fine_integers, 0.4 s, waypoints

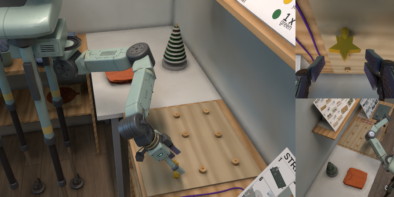R 628 -502 891, 61 7 -79, -11 99 -1, 74. Base. Camera 450 -1233 1728, 8 80 -60, 99 -10 0
62780,-50161,89115,-1450,24763,422,7361,0,0,0

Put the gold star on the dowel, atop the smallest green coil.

62836,-50226,87593,-1427,24765,435,7360,-55,-17,-1
